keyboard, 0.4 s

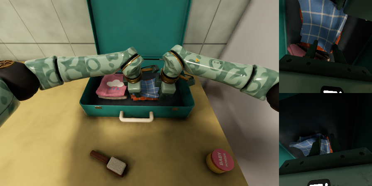R 98 433 374, -11 99 12, -2 12 -99, 29. L -7 424 399, 12 95 30, 1 30 -95, 46. Base. Head 0 48. Camera 1254, 0 74 67, 100 0 0

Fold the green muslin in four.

R> r6 s4 k1 z5 L> r10 s14 k4 z8
